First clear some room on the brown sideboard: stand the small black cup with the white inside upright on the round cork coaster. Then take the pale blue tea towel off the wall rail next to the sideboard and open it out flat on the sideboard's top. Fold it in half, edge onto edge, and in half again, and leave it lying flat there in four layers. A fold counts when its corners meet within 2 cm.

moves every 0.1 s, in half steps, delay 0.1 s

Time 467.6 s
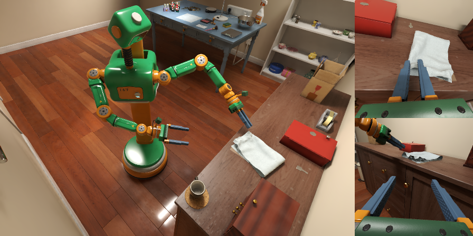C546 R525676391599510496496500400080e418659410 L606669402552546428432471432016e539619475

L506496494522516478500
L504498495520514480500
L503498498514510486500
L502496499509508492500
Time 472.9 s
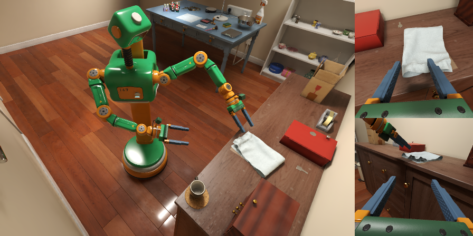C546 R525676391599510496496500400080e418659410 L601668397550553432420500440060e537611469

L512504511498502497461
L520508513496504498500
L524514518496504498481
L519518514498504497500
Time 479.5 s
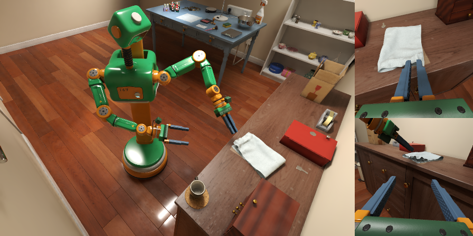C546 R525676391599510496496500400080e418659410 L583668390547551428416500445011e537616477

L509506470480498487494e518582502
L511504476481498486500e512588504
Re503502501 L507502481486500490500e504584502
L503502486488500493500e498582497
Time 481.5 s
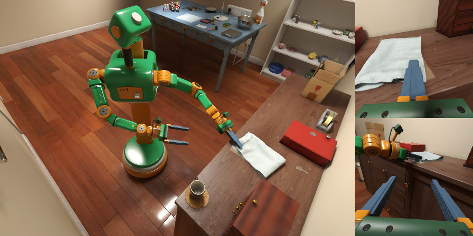C546 R525676391599510496496500400080e418659410 L590677377554523419417500445000e536663472

hold
L499500503
L502502503499500498500
L503502505e496508498
L503502505e496508498
L503502505e498504497
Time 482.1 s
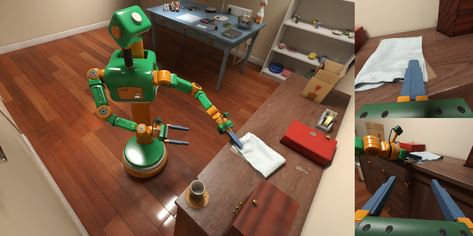C546 R525676391599510496496500400080e418659410 L591678377554522419417501445000e535664471

L503502505e499502496
L502504503498500501500e499502496
L502504503e499502496
Le499502496
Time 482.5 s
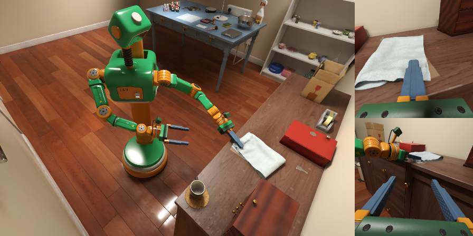C546 R525676391599510496496500400080e418659410 L592679377554522419417500445000e535665471

L498500501
hold
hold
L498498501499500498500
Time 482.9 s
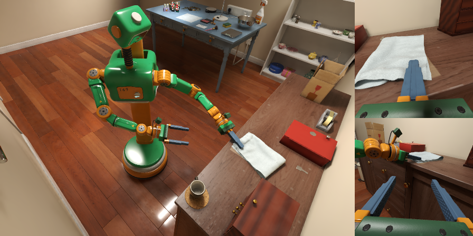C546 R525676391599510496496500400080e418659410 L593679377554522419417500445000e534665471

L497498502498500497500
L497500502495500496500e491516497
L497500502492502496500e488520493
L496500501492502496500
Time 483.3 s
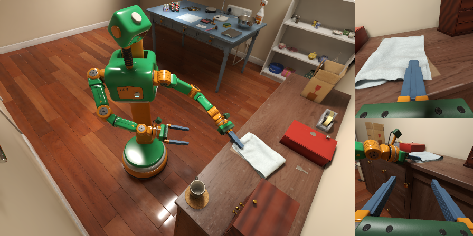C546 R525676391599510496496500400080e418659410 L593680378554519418417500445000e533667470

L496500501494500494500
L496502501495500496500
L496500501496500498500
hold
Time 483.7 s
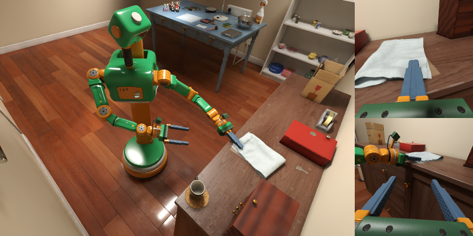C546 R525676391599510496496500400080e418659410 L592680377554513417416500445000e531671470

hold
L498502501
L498506501
L498510501
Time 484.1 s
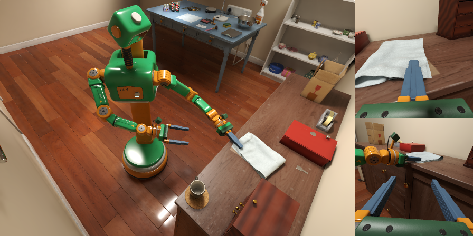C546 R525676391599510496496500400080e418659410 L592680377555512417416500445000e530671469

L498514501
L498500501500500500500
hold
hold
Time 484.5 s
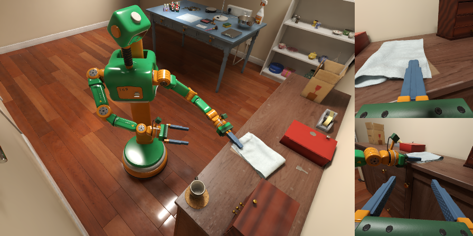C546 R525676391599510496496500400080e418659410 L592680377555511417417501445000e530672469

hold
L498500501501500502500
hold
L498500501503500501500
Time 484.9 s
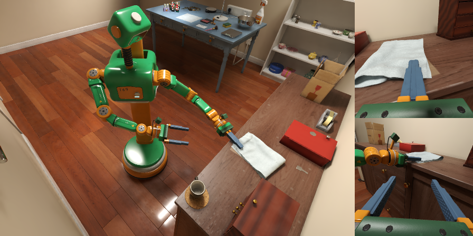C546 R525676391599510496496500400080e418659410 L592680377555511417417500445000e530672469

L498496501
L497492502
L497484502
L497478502
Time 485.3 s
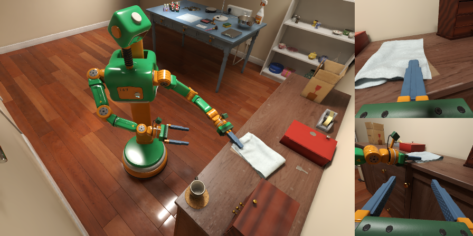C546 R525676391599510496496500400080e418659410 L592679377555512417417501445000e530671470

L496478501501500502500
L492478498505500504500
L486478497509500506500
L482480498510500508500
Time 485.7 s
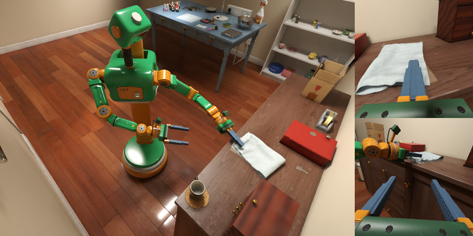C546 R525676391599510496496500400080e418659410 L591674377555516418417500445000e531670470

L483482497509500506500
L488486496508500504500
hold
hold
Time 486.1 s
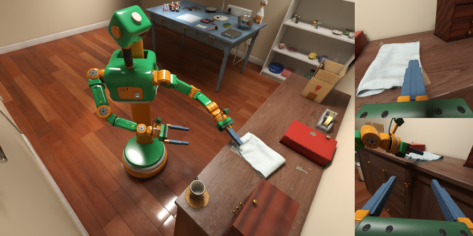C546 R525676391599510496496500400080e418659410 L589671376554524419417500445000e534667470

L496498505498500501510
L492496510498500501509
L489496519500500500517
L483494533499500498500
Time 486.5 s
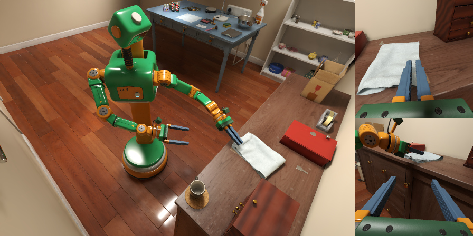C546 R525676391599510496496500400080e418659410 L588671377554524419417499445009e533667471

L481492544497500499528
L478496550
L476498554499500498523
L475500557498500497500
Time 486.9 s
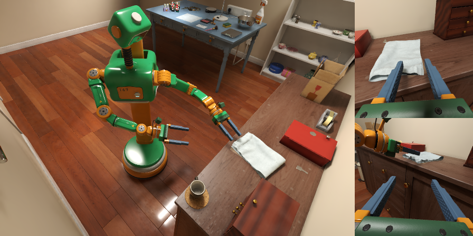C546 R525676391599510496496500400080e418659410 L584670387554523419417499445058e529668479

L477502556496500498512
L482504545
L487502530e489478534
L491500516
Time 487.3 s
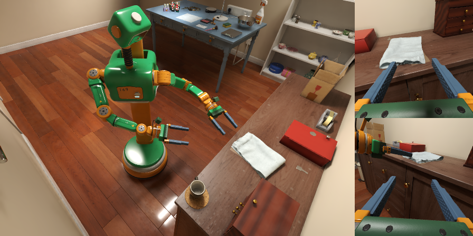C546 R525676391599510496496500400080e418659410 L579671398554521418417499445080e522668490

hold
hold
L499500503498500504496
L502500503494498509484e504494502
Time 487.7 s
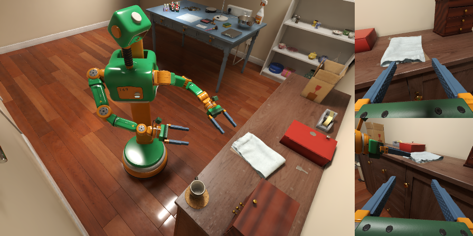C546 R525676391599510496496500400080e418659410 L579671399554521418417499445080e522665492

L504498507487494516500e502496503
L507500510484492523488e501496504
L507502510482490527500e501496502
L507500510482490527488e501496502
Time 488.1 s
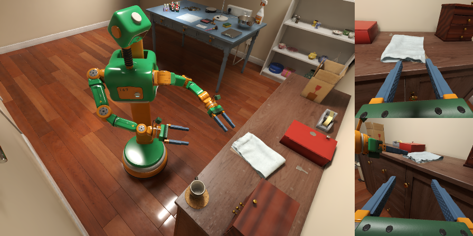C546 R525676391599510496496500400080e418659410 L580671400554521419421481442052e522664493

L507500510482490527500e501496502
L508500509480490528489e501496502
L509500511480490528500e501496502
L509502511482490527496e501498502
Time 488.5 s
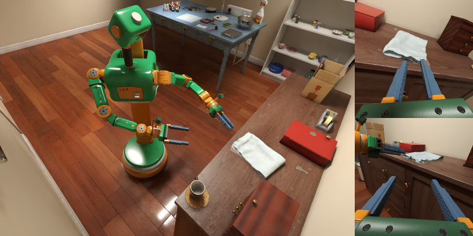C546 R525676391599510496496500400080e418659410 L582672402556521419432456442029e522664494

L508502509479490526500e501502497
L511502505479490526500
L512502504480492528500
L512502504480492528500
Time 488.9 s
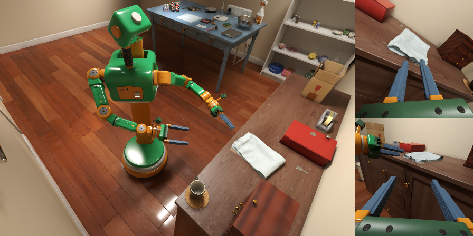C546 R525676391599510496496500400080e418659410 L585672403557520420447434446025e522664494

L512502504479490526500
L512504504479490526500
L511504505479492526500
L512504504479492526500
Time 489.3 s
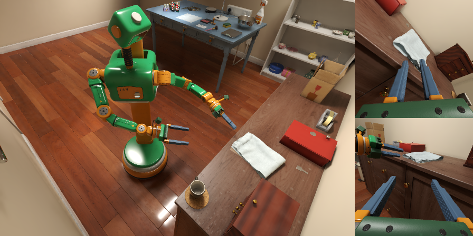C546 R525676391599510496496500400080e418659410 L588673404558519421467417455025e522666492

L512502504479492526500e508498494
L512502504482492527500e511492498
L512504504482490527500e507498493
L512502504479490526500e503504491
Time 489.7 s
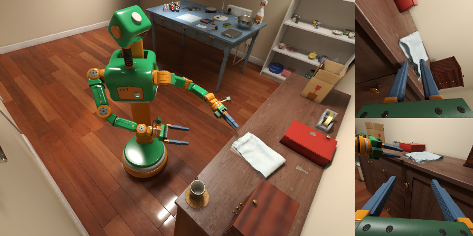C546 R525676391599510496496500400080e418659410 L592674404559519421488406468025e523666491

L512502504481492525500e506502494
L509504503482492524500e509496496
L508502504486494519500e505496497
L504500502491496511500e502500496
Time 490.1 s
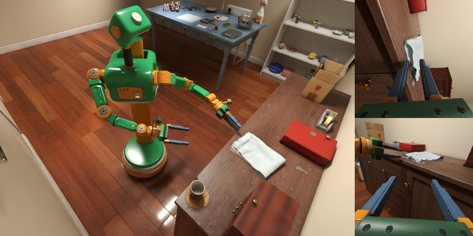C546 R525676391599510496496500400080e418659410 L595675405560519422508402482025e524666490

L501500502
hold
L498498501500500500500
hold
L499498503500500500494
L506492506504500502500
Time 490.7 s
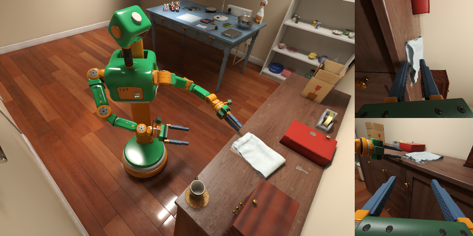C546 R525676391599510496496500400080e418659410 L595675405560519422511402485025e524666489

L514486507509500506484
L529478512516500513500
L543474515524500518494
L548480507527500518500
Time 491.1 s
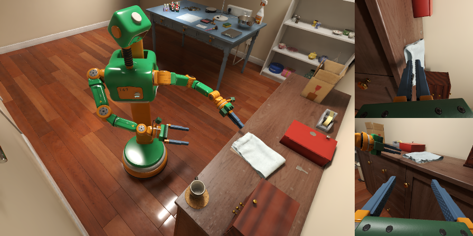C546 R525676391599510496496500400080e418659410 L600673406558528424517404478006e529658490

L548486500525498519500
L546494493525498519500
L541498490524498518500
L531500492519498514500
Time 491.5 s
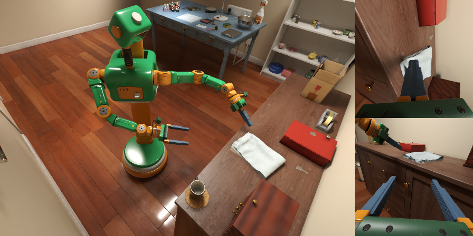C546 R525676391599510496496500400080e418659410 L610670406552551431531414459000e540645479

L518500498513498508500
L507496500
L501496502
hold
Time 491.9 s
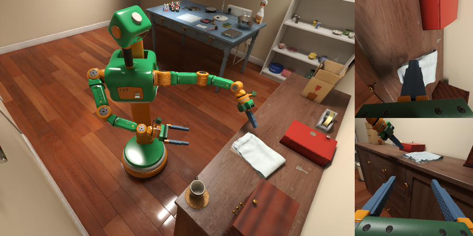C546 R525676391599510496496500400080e418659410 L615670404548562437538421451000e543640469

L498500504500500500500
hold
hold
hold
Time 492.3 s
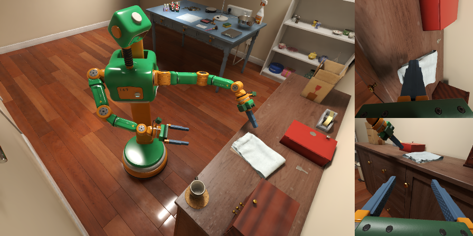C546 R525676391599510496496500400080e418659410 L616670404548562437538421451000e543640469

hold
hold
L495496503
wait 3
L492494506501500497510
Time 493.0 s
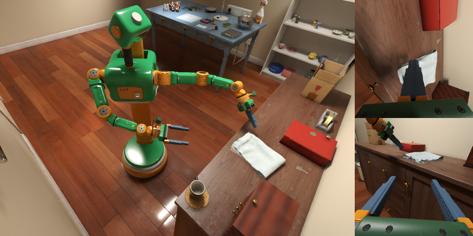C546 R525676391599510496496500400080e418659410 L615670404548562437538421451000e543640469

L484488513499502496521
L478478524500502493500
L469470533501502490517
L462466540501504487500e480522549
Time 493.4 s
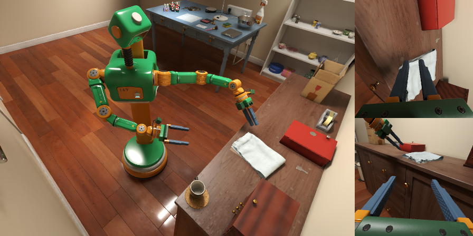C546 R525676391599510496496500400080e418659410 L613668407549560437535420451021e542642474

L458466545503506483519
L453468548508508483500
L448470551508508483517
L448472551508508483500
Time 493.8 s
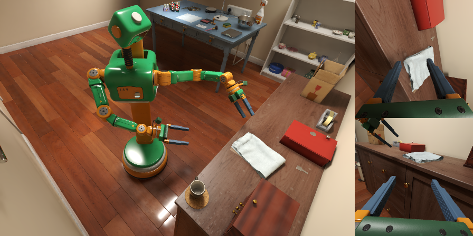C546 R525676391599510496496500400080e418659410 L604660417554556437523418447057e536645486

L453474548509510484506
L464480536507508488500
L477488523504506492500
L488494511
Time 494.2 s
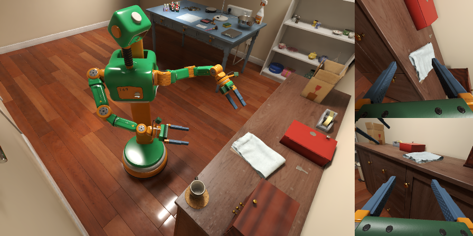C546 R525676391599510496496500400080e418659410 L594655427558553438510420441080e528647496

hold
hold
hold
hold
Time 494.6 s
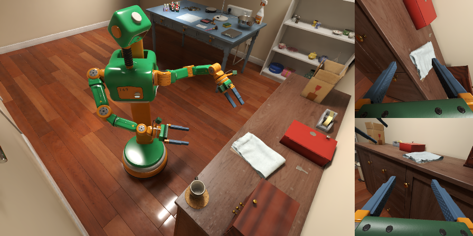C546 R525676391599510496496500400080e418659410 L593654428557553437508420440080e527647498

hold
hold
hold
hold
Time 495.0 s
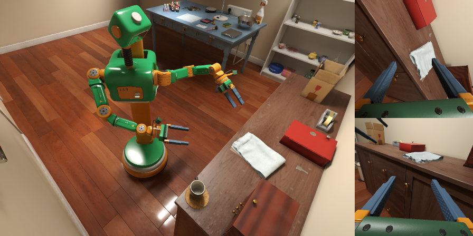C546 R525676391599510496496500400080e418659410 L593654428557553437508420440080e527647497

hold
hold
hold
hold
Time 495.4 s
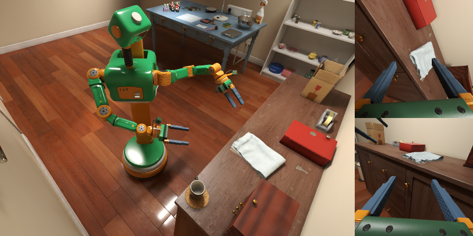C546 R525676391599510496496500400080e418659410 L593654428557553437508420440080e527647497

done
